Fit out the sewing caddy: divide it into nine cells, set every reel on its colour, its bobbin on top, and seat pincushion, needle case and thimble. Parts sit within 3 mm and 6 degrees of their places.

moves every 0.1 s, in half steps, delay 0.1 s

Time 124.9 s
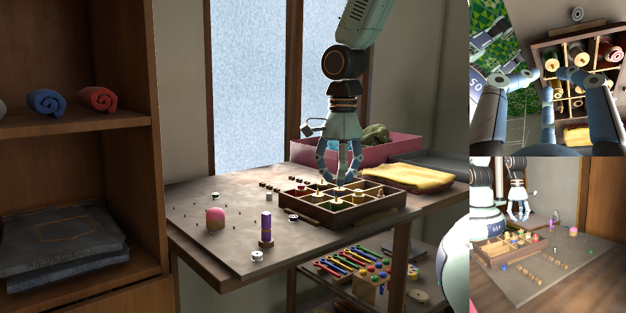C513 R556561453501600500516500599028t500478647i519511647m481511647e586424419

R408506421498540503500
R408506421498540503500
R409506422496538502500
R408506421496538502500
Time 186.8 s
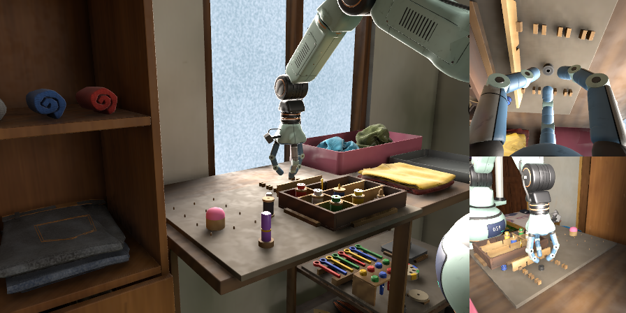C513 R541575524500600501476499597028t500479647i520512647m482511647e572459462

R527496456498458499500t500501500i499499500m501500500
R516504475498478499500
Rm498501500
hold
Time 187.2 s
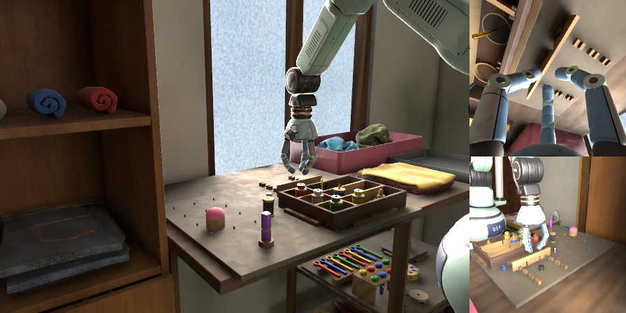C513 R546572515500600500445499583024t500480646i518510647m483510646e575450457

Rm499500500
R498502499
R498512499
R498524499
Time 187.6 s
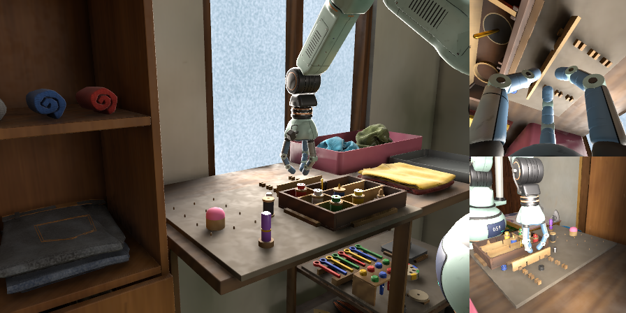C513 R546572515500600500445500583025t500480647i518510647m482510646e575451457

R498530499
R500530500
R500522500
R500512500
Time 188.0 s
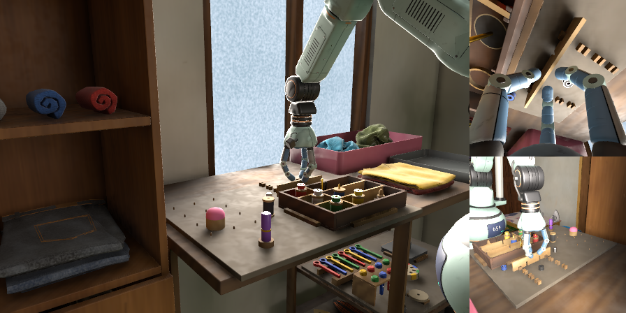C513 R546578515500600500445500583025t500480647i518510647m482510646e573454459

hold
R501502498
hold
R500500500
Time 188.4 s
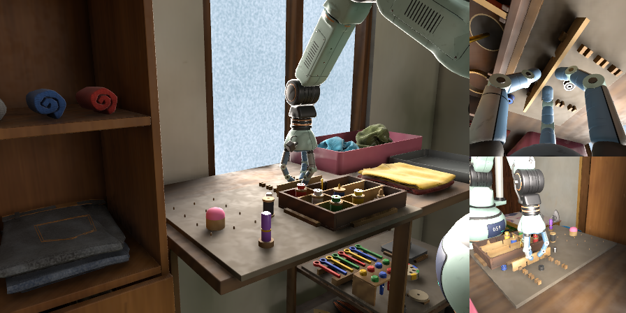C513 R546579515500600500445500583025t500480647i518510647m482510646e573455460

Rt500505500i495498500m504498500
hold
Rt500505500i495497500m504498500
Rt500505500i495497500m504498500
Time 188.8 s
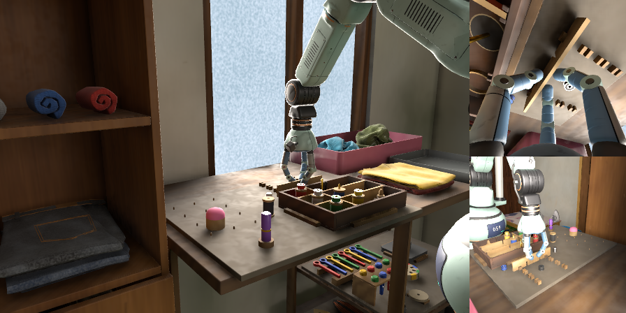C513 R546579515500600500445500583017t500484647i514509647m485509647e573455460

Rt500505500i495497500m504498500
Rt500505500i495497500m504497500
Rt500501500i499499500m504497500
Rt500500499m505497499
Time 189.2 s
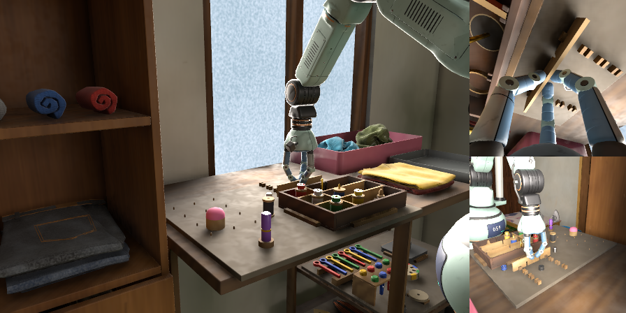C513 R546579515500600500445500583009t500488647i510507648m489507647e573455460

Rm505497499
Rm505497499
Rt500501500m504497500
Rt500505498i493496497m505496497
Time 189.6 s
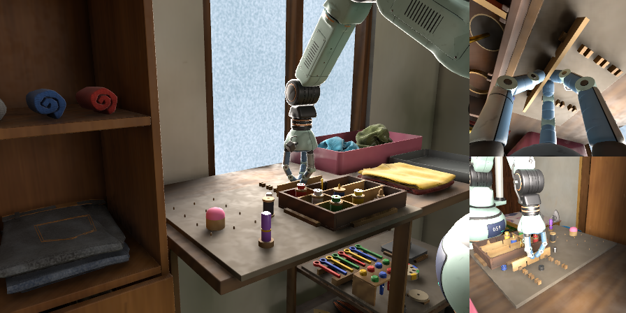C513 R546579515500600500445500583007t500487647i510506647m493505647e573455460

Rt500515493i481489488m516489488
Rt500523485i472484477m526484476
R500496500t500526483i471483474m528482473
R500474500500496500500m528482474
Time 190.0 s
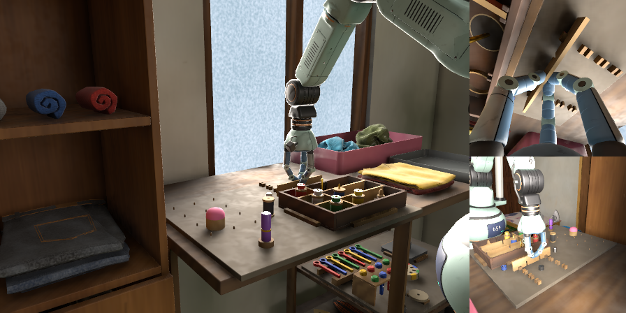C513 R546579515500600500445500583000t500489646i506504645m496504645e573454460

R505448496500486500500
R516430482500462500500
R530426467499438497500
R538442458499426497500
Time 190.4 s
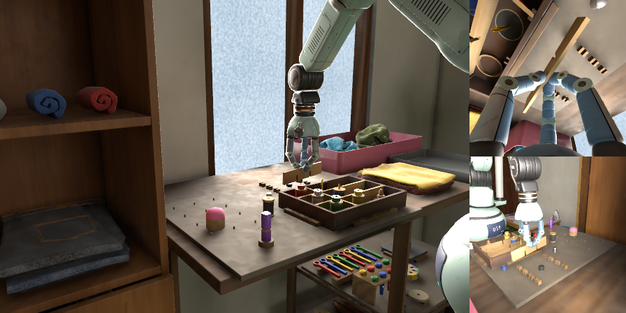C513 R549567512500600500429500570000t500489646i506504645m496504645e576448455

R543460454500424500500
R546474453500424500500
R547482451499424497500
R548488450499422497500
